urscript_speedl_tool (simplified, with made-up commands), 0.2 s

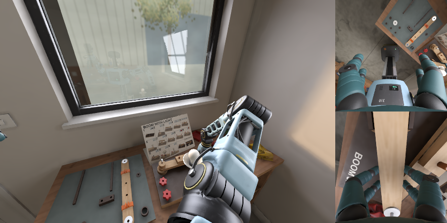R 235 619 524, 0 100 0, -77 0 64, 43, tips 18 -28 130, 19 31 131, -19 31 131, -19 -28 131. L -343 121 104, 0 100 0, 46 0 89, 112, tips 19 66 131, 19 -66 131, -19 -66 131, -19 66 131. Base. Camera 1523, 0 44 90, 100 0 0

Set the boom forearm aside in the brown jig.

right: speedl(in_tool([-0.001, -0.001, -0.081, 0.00, 0.00, 0.00]), a=5)
right: rq_move(191)
right: set_thumb([0.000, 0.000, 0.000])
right: set_index([0.000, 0.000, 0.000])
right: set_middle([0.000, 0.000, 0.000])
right: set_ring([0.000, 0.000, 0.000])
left: speedl(in_tool([0.000, 0.000, 0.000, 0.00, 0.00, 0.00]), a=5)
left: rq_move(0)
left: set_thumb([0.000, 0.000, 0.000])
left: set_index([0.000, 0.000, 0.000])
left: set_middle([0.000, 0.000, 0.000])
left: set_ring([0.000, 0.000, 0.000])
set_base([0.000, 0.000, 0.00])
